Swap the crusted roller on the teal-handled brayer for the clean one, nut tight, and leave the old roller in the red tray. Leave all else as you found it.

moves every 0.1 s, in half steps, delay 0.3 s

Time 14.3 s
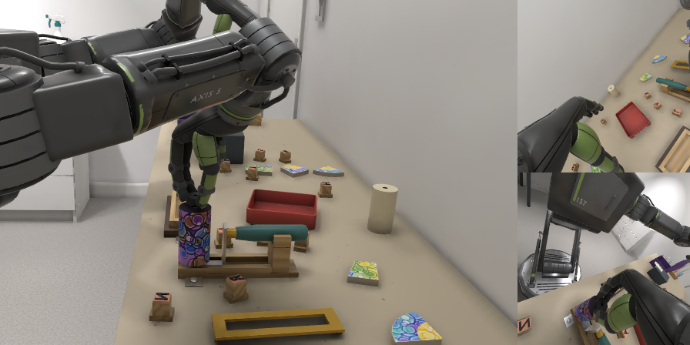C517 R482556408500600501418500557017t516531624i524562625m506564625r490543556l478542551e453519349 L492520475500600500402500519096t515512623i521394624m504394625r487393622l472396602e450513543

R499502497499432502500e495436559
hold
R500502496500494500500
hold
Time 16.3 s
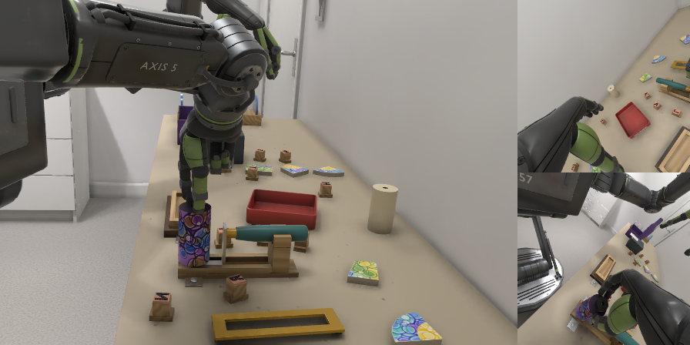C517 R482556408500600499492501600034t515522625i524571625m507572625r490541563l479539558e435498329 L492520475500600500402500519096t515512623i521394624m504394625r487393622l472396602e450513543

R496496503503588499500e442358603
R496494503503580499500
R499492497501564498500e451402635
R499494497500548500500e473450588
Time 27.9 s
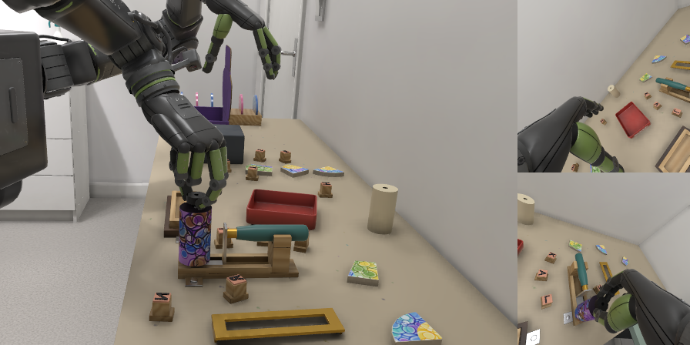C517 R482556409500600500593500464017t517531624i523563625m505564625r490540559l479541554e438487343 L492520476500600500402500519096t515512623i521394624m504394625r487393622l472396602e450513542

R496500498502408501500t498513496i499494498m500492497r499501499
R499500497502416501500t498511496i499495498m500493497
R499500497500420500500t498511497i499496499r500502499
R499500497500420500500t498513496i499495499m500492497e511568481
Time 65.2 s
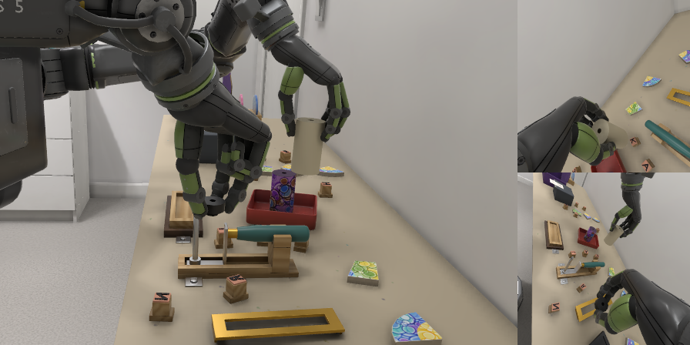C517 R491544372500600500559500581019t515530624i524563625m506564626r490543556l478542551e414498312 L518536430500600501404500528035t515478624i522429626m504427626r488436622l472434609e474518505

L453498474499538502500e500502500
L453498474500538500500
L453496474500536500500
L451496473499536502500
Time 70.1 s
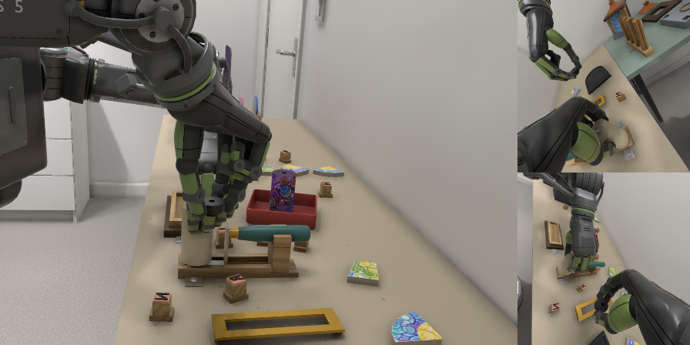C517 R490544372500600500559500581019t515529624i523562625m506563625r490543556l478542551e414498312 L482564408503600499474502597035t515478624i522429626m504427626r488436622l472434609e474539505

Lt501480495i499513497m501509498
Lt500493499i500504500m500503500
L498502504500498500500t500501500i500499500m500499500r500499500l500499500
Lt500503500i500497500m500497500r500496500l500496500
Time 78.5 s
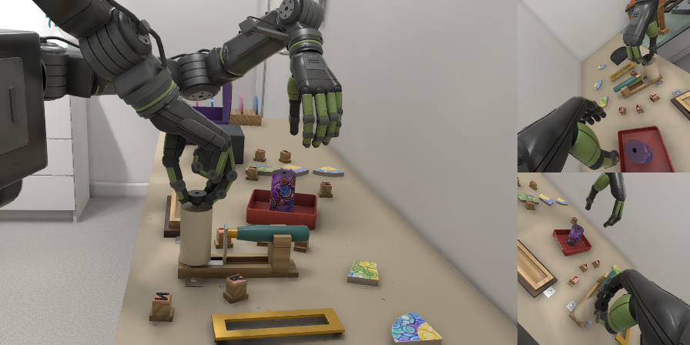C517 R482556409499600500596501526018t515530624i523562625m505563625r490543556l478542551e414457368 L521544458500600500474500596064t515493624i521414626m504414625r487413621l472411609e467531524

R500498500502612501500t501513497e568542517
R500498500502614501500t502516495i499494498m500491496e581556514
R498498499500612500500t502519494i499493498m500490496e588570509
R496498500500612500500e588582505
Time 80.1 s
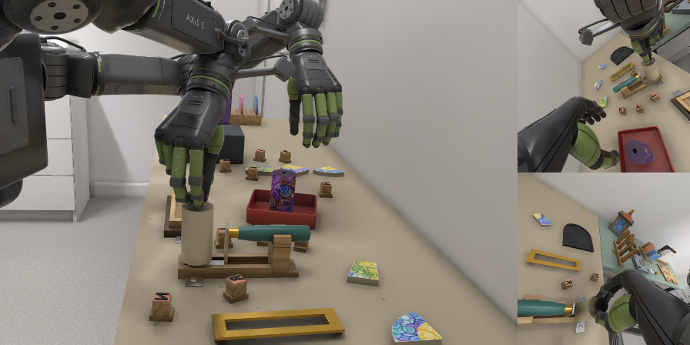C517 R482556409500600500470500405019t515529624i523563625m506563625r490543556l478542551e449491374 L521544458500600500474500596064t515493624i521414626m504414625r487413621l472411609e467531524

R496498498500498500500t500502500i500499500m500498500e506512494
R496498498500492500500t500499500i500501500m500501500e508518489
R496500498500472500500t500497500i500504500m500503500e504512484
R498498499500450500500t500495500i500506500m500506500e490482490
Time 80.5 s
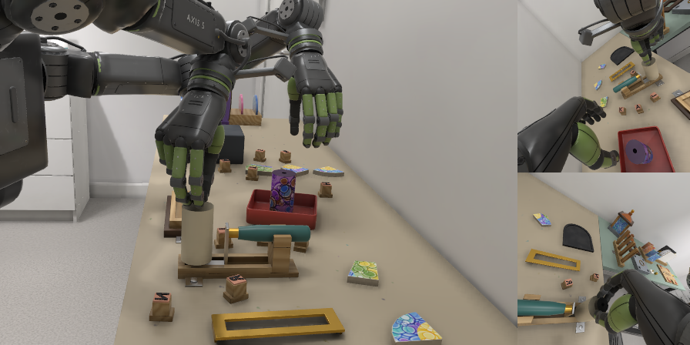C517 R482556409500600500471500404020t515529624i523563625m506564625r490543556l478542551e449491373 L521544458500600500474500596064t515493624i521414626m504414625r487413621l472411609e467531524

R498498499500422500500t500494500i500507500m500508500r500498503l500498504e469446490
R496496498501400498500t500496500m500505500r500498506l500499503e463444471
R495498497502390501500r500499504l501498506
R497498496502390501500r500500502l501499504
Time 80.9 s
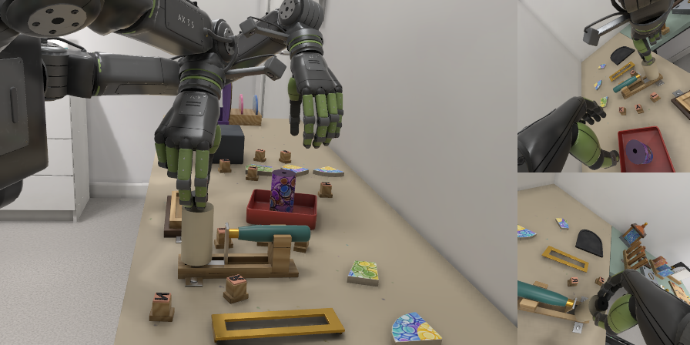C517 R483556409500600500507500400031t515524624i523569625m506570626r490542557l478541552e447487371 L521544458500600500474500596064t515493624i521414626m504414625r487413621l472411609e467531524

R499498497500390500500r500500502l501499504
R496498498500390500500l500500502
R496498500500390500500r500500502l500500502
R496498498500390500500r500500502
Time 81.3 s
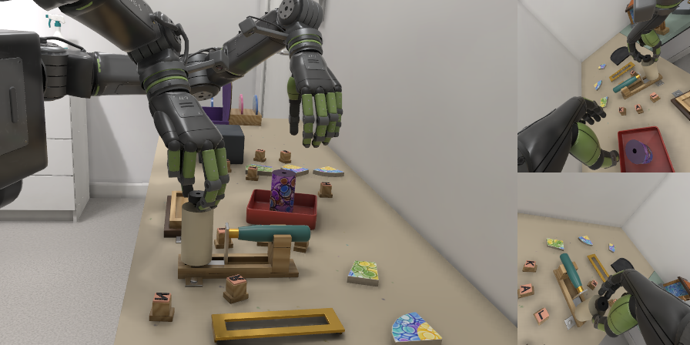C517 R482556409500600500578500437035t515522624i523571625m506572626r490541562l479539558e441484355 L521544458500600500474500596064t515493624i521414626m504414625r487413621l472411609e467531524

R497498496500394500500r500500502e465544406
R497500496502400501500r500500502
R499498497502408501500
R500498496503416499500e482544454
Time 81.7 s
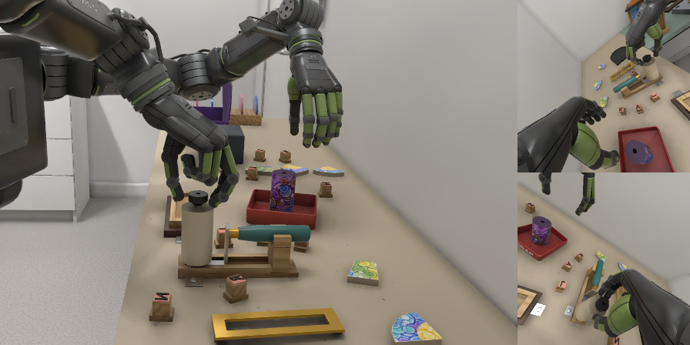C517 R482556409500600499599500514035t515522624i523571625m506572626r490541564l479539559e435492333 L521544458500600500474500596064t515493624i521414626m504414625r487413621l472411609e467531524

R499498497503420499500
R500498500500422500500e511564481
R500500500500422500500e527590492
R501500498500416500500e537604507
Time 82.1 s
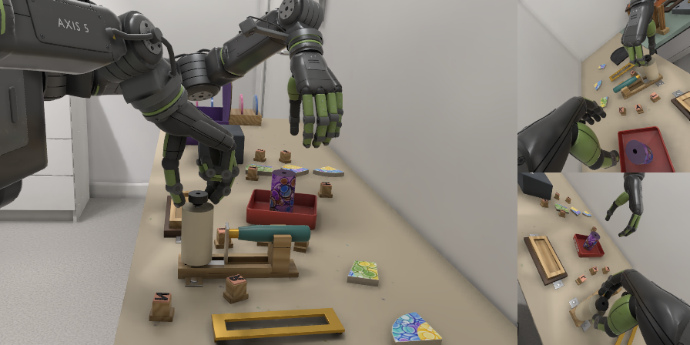C517 R482556409500600500571500571035t515522624i523571625m506572626r490541565l479539560e431501323 L521544458500600500474500596064t515493624i521414626m504414625r487413621l472411609e467531524

R499500497500402500500e546590529
R498500499500392500500
R497498501500388500500
R499498502501388498500e557508583
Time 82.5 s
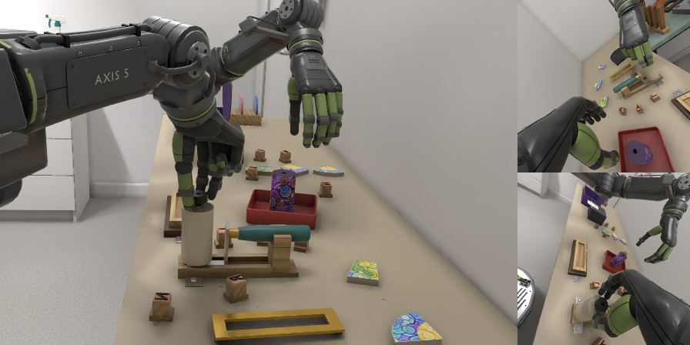C517 R482556408499600500514500599035t515522624i523571625m506572626r490541565l479539560e438520325 L521544458500600500474500596064t515493624i521414626m504414625r487413621l472411609e467531524

R500498500501388498500
R498498499498388499500e544480595
R498500499498388499500e536454597
R498496499497390496500e525430593
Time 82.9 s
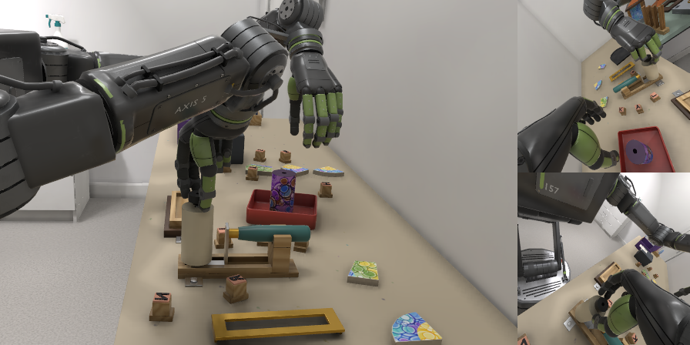C517 R483556409500600501436499577035t515522624i523571625m506572626r490541565l479539560e450524341 L521544458500600500474500596064t515493624i521414626m504414625r487413621l472411609e467531524

R498496499497394496500e509412589
R499496497498408499500e498408583
R500496496500446500500e493440551
hold
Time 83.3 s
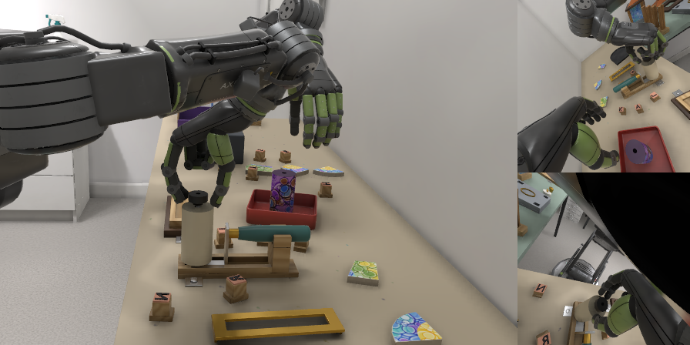C517 R482556409500600500400500506035t515522624i523571625m506572626r490541565l479539560e455511360 L521544459500600500474500596064t515493624i521414626m504414625r487413621l472411609e467531525

hold
hold
R498498499498498499500t500505500i500496500m500495500
hold
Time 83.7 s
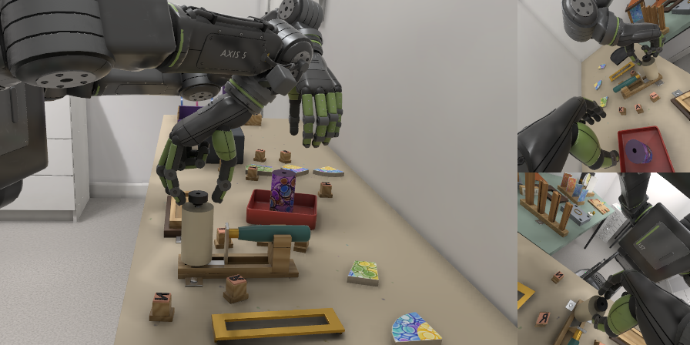C517 R483556409500600500402500483035t515522624i523571625m506572626r490541565l479539560e454503366 L521544458500600500474500596064t515493624i521414626m504414625r487413621l472411609e467531524

R498498499500498500500t500505500i500496500m500495500
Rt500504500i500496500m500494500
Rt500504500i500496500
R496498498501504498500t500504500i500496500m500499499
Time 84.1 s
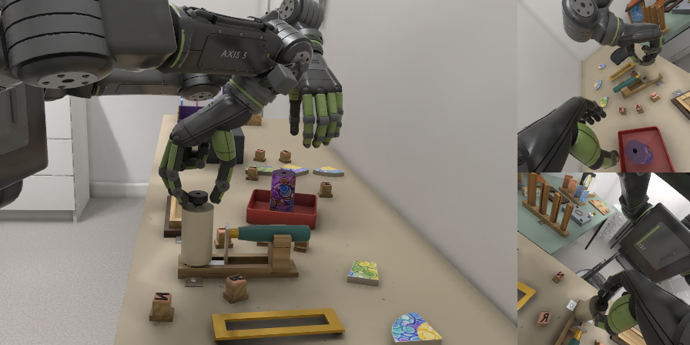C517 R483556409500600499402500481026t515526624i523567625m506567626r490541565l479539560e454503367 L521544459500600500474500596064t515493624i521414626m504414625r487413621l472411609e467531524

R496498498501526498500t501511497i499496499m500494497r500500499l500500499
R498498499500554500500t502523492i499491497m500489495r500500497l501500497e495498472
R499500497500582500500t503522492
R497500496500602500500t503522493i499489497m500487496r500500497e482510420
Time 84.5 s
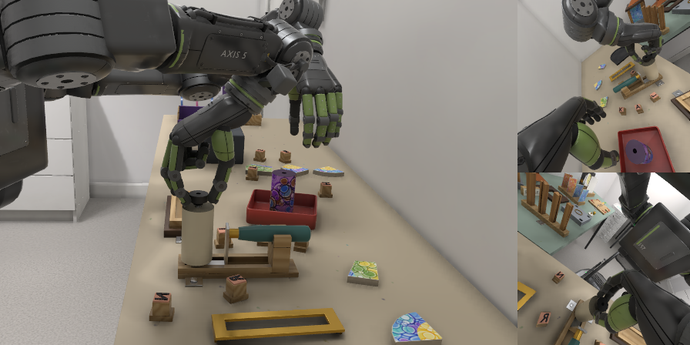C517 R483556409500600500401500489021t514529625i524564625m506565625r490541565l479539559e454504365 L521544459500600500474500596064t515493624i521414626m504414625r487413621l472411609e467531524

R495498497501610498500t503522492i498488496m499487495r500500497l501500497e475524400
R495498497501612498500t503524491i498487496m499486495e468528396
R497500496503612499500t503523492i498489497m499487495r500500497
R496498498503612499500t503521493i498490497m500489496r500501497l500500498
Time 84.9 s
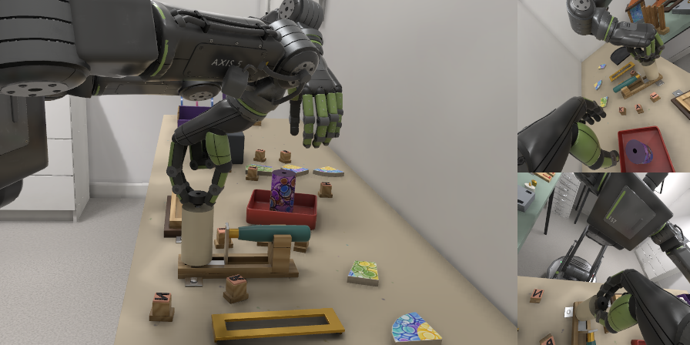C517 R483556409500600499417501555018t514531624i524564625m507564625r490541562l479539556e450505350 L521544458500600500474500596064t515493624i521414626m504414625r487413621l472411609e467531524

R496498498501610498500t503519494i498491497m500490496l500500498e437464427
R498498499501610498500t503517494m500491496r500501498l500501498
R498498499501602498500t503515495i499492498m500491497r499501498e439428474
R496498500501594498500i499493498m500492497l500501499
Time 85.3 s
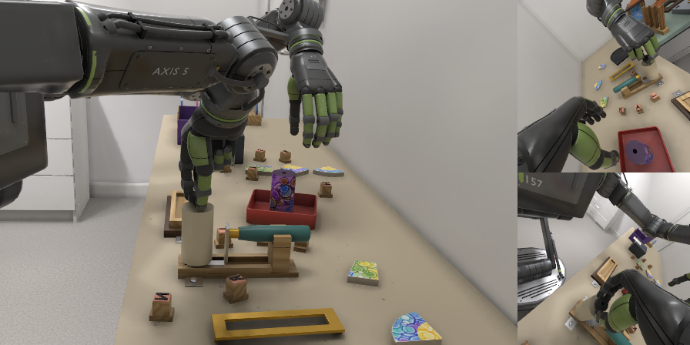C517 R483556408500600499485501599018t515531624i524564625m506563625r490541558l479539553e439503331 L521544458500600500474500596064t515493624i521414626m504414625r487413621l472411609e467531524

R496498500501586498500t502516495r499501499l500501499e450392537
R496496503500582500500t502517495i499492498r500501499
R496496503500580500500m499491497l500501499e448362624
R497496501501570498500
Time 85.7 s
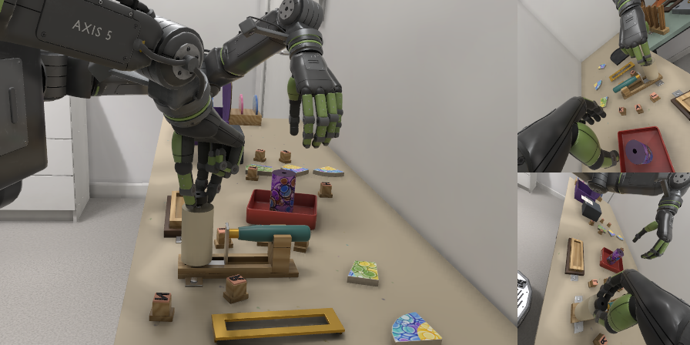C517 R482556409500600500553500585019t516530624i524564625m507563625r490542556l479541552e427484330 L521544458500600500474500596064t515493624i521414626m504414625r487413621l472411609e467531524

R498494499501558498500e458418632
R498494499502552501500t502516495e474458590
R499496497502550501500t501515496m500492497e484476567
R499498497500554500500t501514496i498493498e489486558
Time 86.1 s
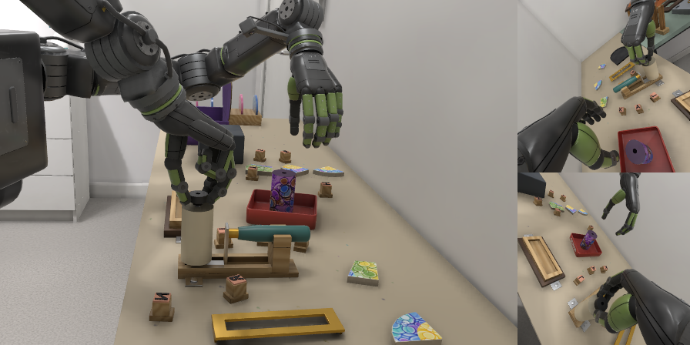C517 R482556409500600499588500548019t516530624i524564625m506563626r490543556l478541551e416460358 L521544459500600500474500596064t515493624i521414626m504414625r487413621l472411609e467531524

R497498501500576500500m500493497e503496549
R498498504500596500500t502513496i499494498m500494497e525510534
R499496502501606498500e548524521
R500498500503610499500e568538514
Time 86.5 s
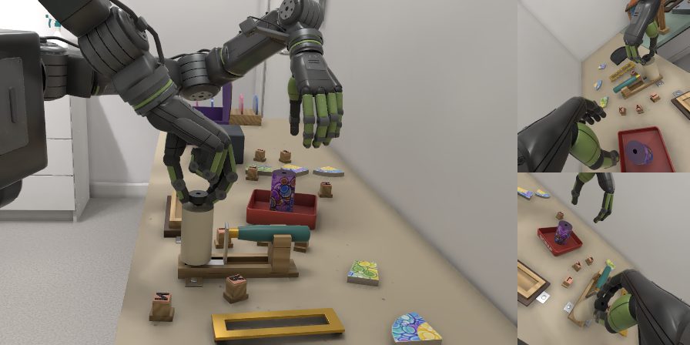C517 R482556408499600499600501505019t515530624i524564625m506563626r490543556l478542551e414457370 L521544458500600500474500596064t515493624i521414626m504414625r487413621l472411609e467531524

R498498499502612501500t502514496m499493498e580554512
R498498499502612501500t502517495i498492498m499492497e586568510
R498500499500612500500m499491497e587580507
R496500498499612502500e586592501
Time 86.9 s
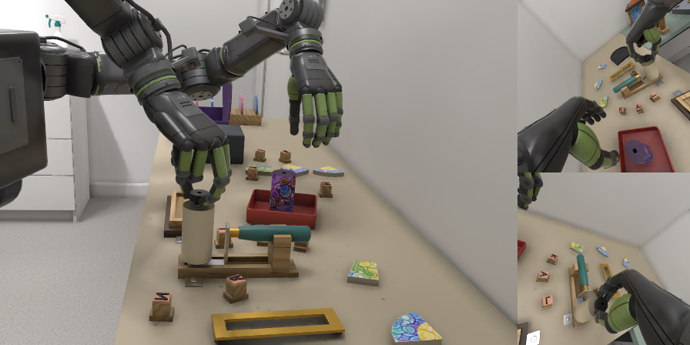C517 R482556409500600500573500432019t515530624i524564625m506564625r490543556l478542551e427464374 L521544458500600500474500596064t515493624i521414626m504414625r487413621l472411609e467531524

R496500498501612503500m500492497e580600496
R496500498502604501500t502516495i499492497e566598492
R497498496500564500500t502515495m500493497
R496498495500524500500t502514496i499493498e514524499
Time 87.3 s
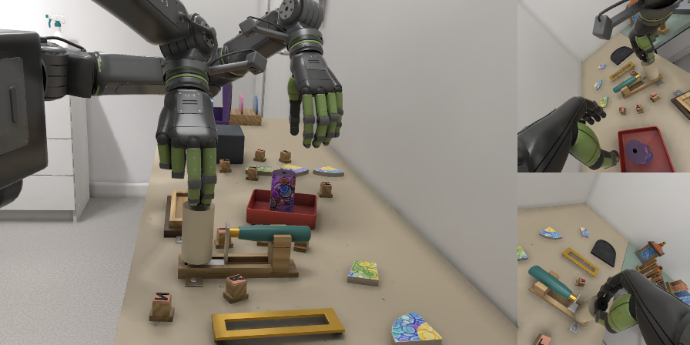C517 R483556409500600500498500400019t515530624i523564625m506563626r490543556l478542551e444483374 L521544458500600500474500596064t515493624i521414626m504414625r487413621l472411609e467531524

Rt502513496i499494498m500494497
Rt501512497m500495498
R499498497
R499498497500498500500t501509498i499495499m500496499
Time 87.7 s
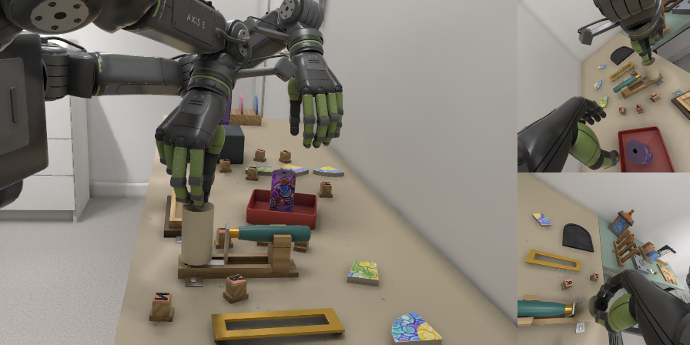C517 R482556409500600500469500405019t516530624i524564625m506563625r490543556l478542551e449491373 L521543458500600500474500596064t515493624i521414626m504414625r487413621l472411609e467531524

Rt500503500i500498500m500498500
R496498498500492500500t500499500i500501500m500501500e506512494
R496496498500474500500t500497500i500503500m500503500e506514485
R498498499500452500500t500496499i500505499m500505499e493490487
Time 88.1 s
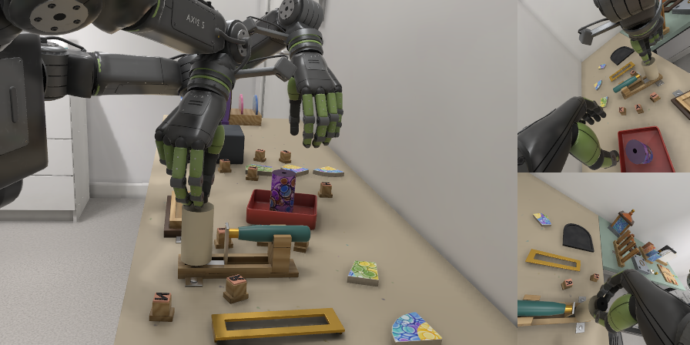C517 R482556409500600500470500405020t515529624i523565625m506564626r490543556l478542551e449491373 L521544458500600500474500596064t515493624i521414626m504414625r487413621l472411609e467531524

R498498499501424498500t500494500i500507500m500508500r500500503l500500503e470448493
R496496498500402500500i500504500m500505500r500499504l500499503e463442475
R495496497500392500500r500498507l501498506
R496498498500390500500r500499504l500499503
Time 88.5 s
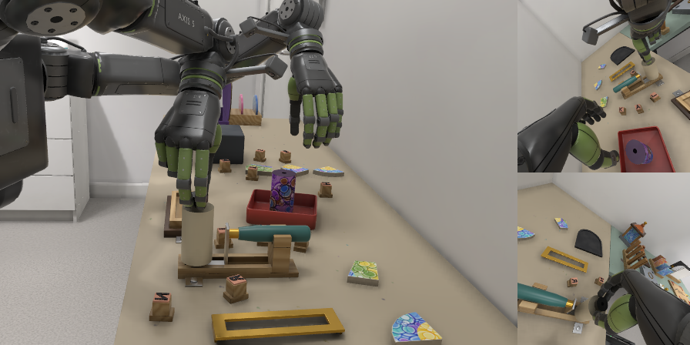C517 R483556409500600500505500400030t515525624i524570625m506569625r490543556l478541551e447487370 L521544458500600500474500596064t515493624i521414626m504414625r487413621l472411609e467531524

R497500496500390500500r500500504
R496498498500390500500r500500502l500500502
R496498500500390500500r500500502
R496498498500390500500r500500502
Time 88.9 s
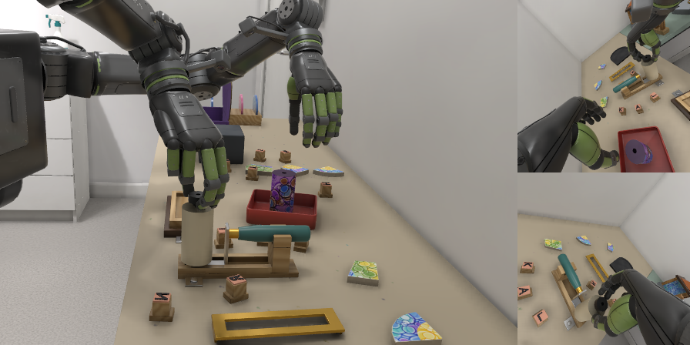C517 R482556409500600500576500435035t515522625i524572625m506571625r490541563l478540556e441483355 L521544458500600500474500596064t515493624i521414626m504414625r487413621l472411609e467531524

R497500496502394501500l501500501e466546404
R499500497502398501500r500499501l501500501
R499498497500406500500r500499501
R499498497502416501500l500499501
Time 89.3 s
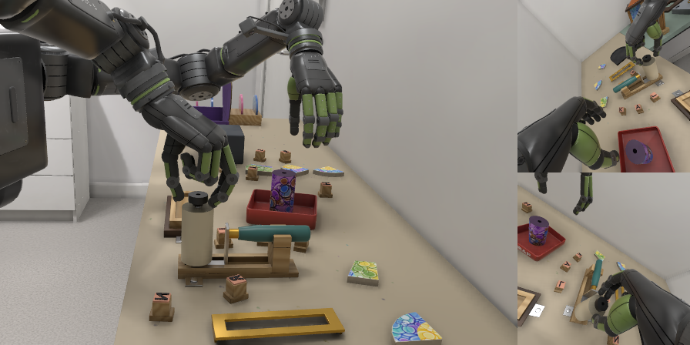C517 R482556409500600500599500512035t515522625i524572625m506571625r490541565l478540558e435491334 L521544458500600500474500596064t515493624i521414626m504414625r487413621l472411609e467531524

R501498498502420501500
R501500498501422498500
R500500500501420498500e522584489
R498500499500416500500e537606504
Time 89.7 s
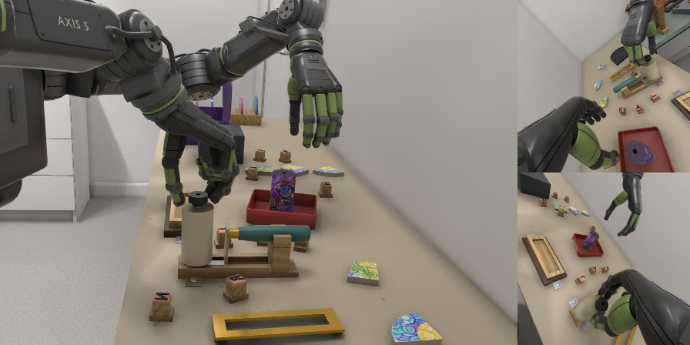C517 R482556409499600500572501570035t515522625i524572625m506571625r490540566l479539559e431501323 L521544458500600500474500596064t515493624i521414626m504414625r487413621l472411609e467531524

R499502497499404502500e546596528
R499500497500394500500 Le499496502
R497498501500388500500
R499496502501388498500
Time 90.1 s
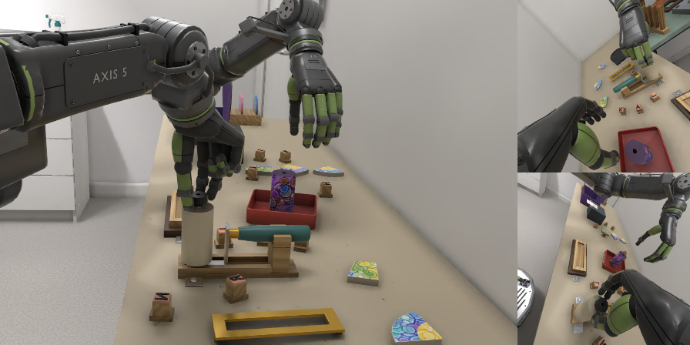C517 R483556408499600500516501599035t515522625i524572625m506571625r490540566l479539560e438520324 L521544458500600500474500596064t515493624i521414626m504414625r487413621l472411609e467531524

R499498502501388498500e553498590
R499500502498388499500e548482599
R498498499496388498500e538456598
R498498499498390499500e525436593
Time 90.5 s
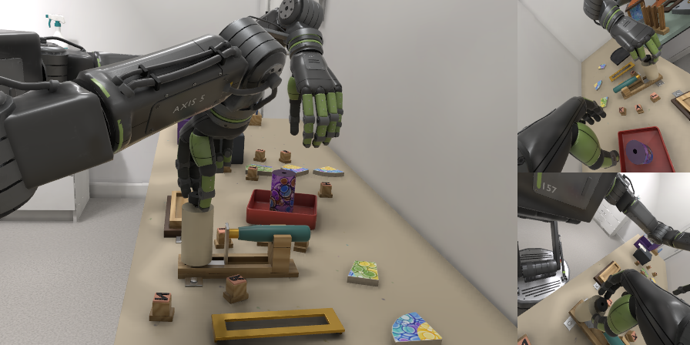C517 R483556409500600501438499578035t515522625i524572625m506571625r490540566l479539560e449524340 L521544458500600500474500596064t515493624i521414626m504414625r487413621l472411609e467530525

R498496499499394497500e511414588
R499496497499404497500e498406583
R500496496498442499500e493436555
R500496496498480499500
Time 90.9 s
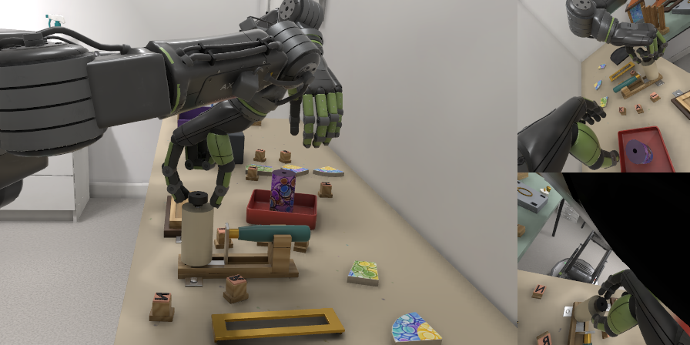C517 R483556409500600501400500508035t515522625i524572625m506571625r490540566l479539560e455512360 L521544458500600500474500596064t515493624i521414626m504414625r487413621l472411609e467530525

R497500496500496500500
hold
R498498499t500506500i500495500m500495500
R498498499i500491500
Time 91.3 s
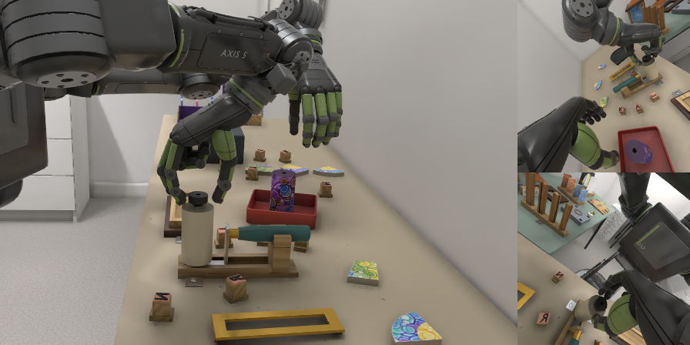C517 R483556409500600500402500482035t515522625i524572625m506571625r490540566l479539560e454503366 L521544458500600500474500596064t515493624i521414626m504414625r487413621l472411609e467530525

Ri500496500m500495500
R496500498501498498500t500505500i500496500m500495500
Rt500505499m500497499
R498498499500498500500t501518495i499492498m500492497r500501498l500501498
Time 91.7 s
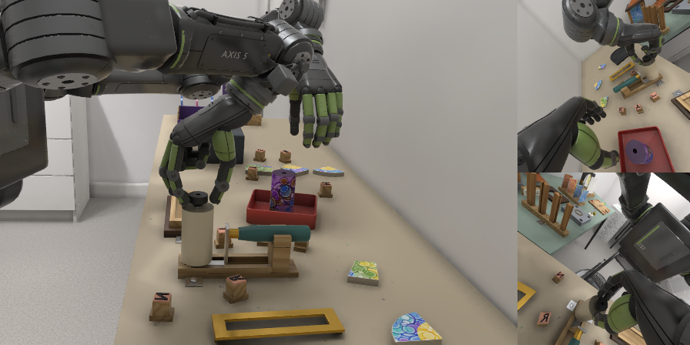C517 R483556409500600500402500482024t516527625i524565625m506567626r490540566l479539560e454504367 L521544458500600500474500596064t515493624i521414626m504414625r487413621l472411609e467530525

R498498499500504500500t503529488i498486495m500486493r500500497l501500497
R496498498500526500500t503530487i498486494m499486493r500500497l501501497
R496498498500554500500t502527489i498486495m499485494r500500497l501501497e495498472
R497498496500582500500t502525490i498487496m499486494r500500497
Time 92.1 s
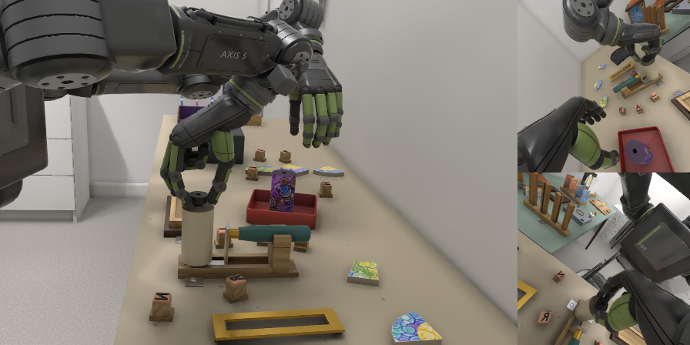C517 R483556409500600500402500482018t516531624i524563625m506565625r490541564l479539558e454504366 L521544458500600500474500596064t515493624i521414626m504414625r487413621l472411609e467530525

R497498496501602498500t502524491i498488497m500487495r500500497l500500498e483512418
R497498496501610498500t502522492i498489497r500500497l500500498e475524400
R497498496500612500500t501519493i498490497m500490496l500500498e467528398
R498498499501612498500t501516495i498492498m500491497r500501497l500501498
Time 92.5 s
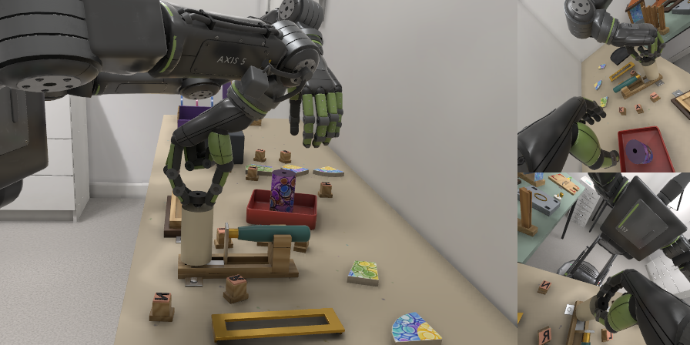C517 R483556409500600499407500537017t516532624i524563625m506565625r490540561l479540555e452504355 L521544458500600500474500596064t515493624i521414626m504414625r487413621l472411609e467530525

R498498499501612498500t501514496m500492498l500501498
R498498499501612498500t501513496i499493498m500492497e437464427
R498498499501610498500t501513496r499501499l500501499
R496498498502600496500t501512496i499494498m500493497e438430471
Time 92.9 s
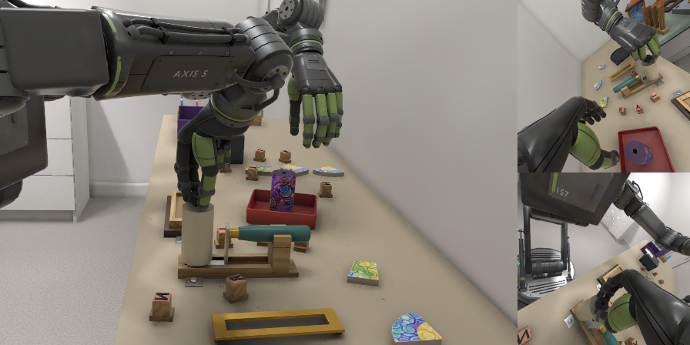C517 R483556408500600499465501594018t515531624i523563625m506565625r490541558l479541552e442506334 L521544458500600500474500596064t515493624i521414626m504414625r487413621l472411609e467530525

R496498498502592496500t501512497
R497496501501588498500t502514496r500501499e451392535
R498496504502582501500t502517495i499493498m499491497e454372575
R496496503502580501500r500501499
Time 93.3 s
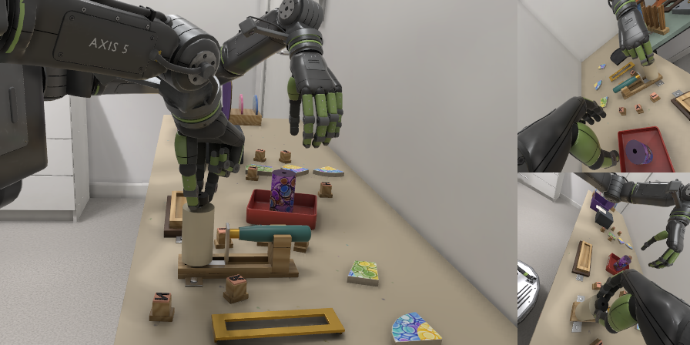C517 R482556408500600499539501592019t515530624i523563625m507564625r490542557l478542551e429491328 L521544458500600500474500596064t515493624i521414626m504414625r487413621l472411609e467531525

R497494501500572500500
R498494499500558500500e457418634
R499494497501550498500e472456594
R499496497501550498500t503515496e482476567
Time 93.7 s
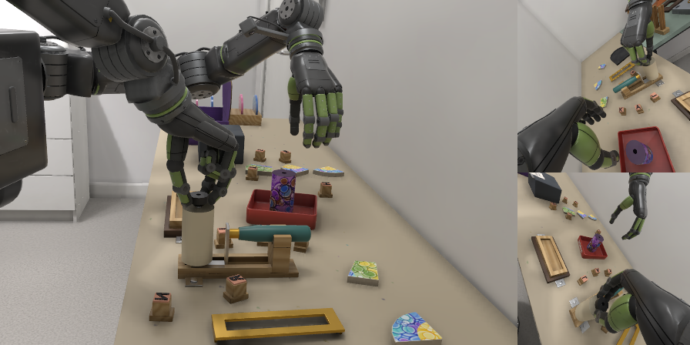C517 R482556409499600500583501556018t515531624i524563625m506565625r490543556l478542551e419464351 L521544458500600500474500596064t515493624i521414626m504414625r487413621l472411609e467530525

R499496497500556500500e490486556
R497498501500576500500e505496546
R499498502500596500500t502514496i499494498m500493497e526510532
R499496502503606499500t501513496e548524521
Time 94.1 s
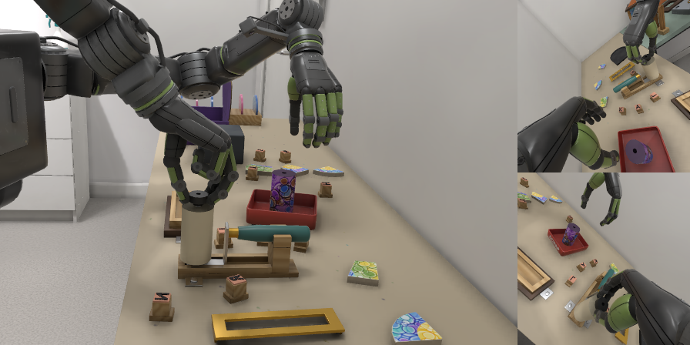C517 R482556408500600499598500521018t516530624i524563625m506564625r490543556l478542551e414457368 L521544458500600500474500596064t515493624i521414626m504414625r487413621l472411609e467530525

R500498500503610499500t501512496i499495498e567540516
R498498499500612500500e579554513
R498500499499612502500e587568511
R498498499500612500500t502516495i499493498m500492497e587580507
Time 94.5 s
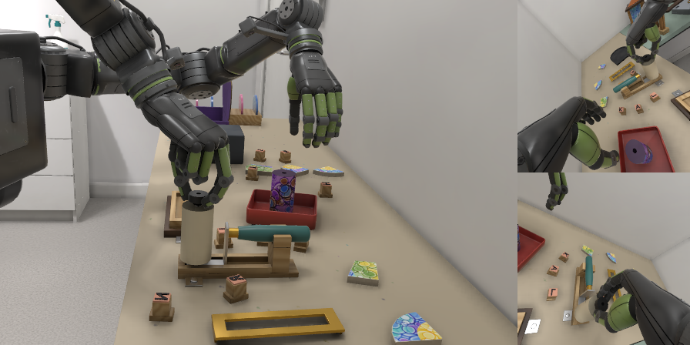C517 R483556409500600501585500448019t515530624i524563625m506564625r490543556l478542551e423461373 L521544459500600500474500596064t515493624i521414626m504414625r487413621l472411609e467530525

R496500498500612500500t503520494i499491498m499490496e584592500
R497500496502612501500t503521493i499491497e578600495
R497500496500602500500t503520493e564596491
R496498495499564502500t502518494m500490496
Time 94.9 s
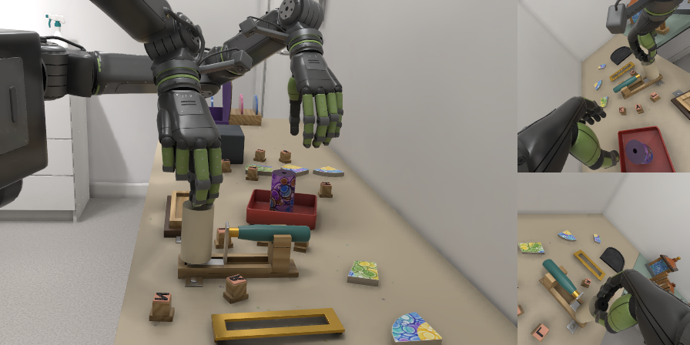C517 R483556409501600500519500402018t515530624i524563625m506564625r490543556l478542551e441478374 L521544458500600500474500596064t515493624i521414626m504414625r487413621l472411609e467530525

R496498495499524502500
R496496498t502517495i498492498e504508500
Rm500491497
Rt502516495
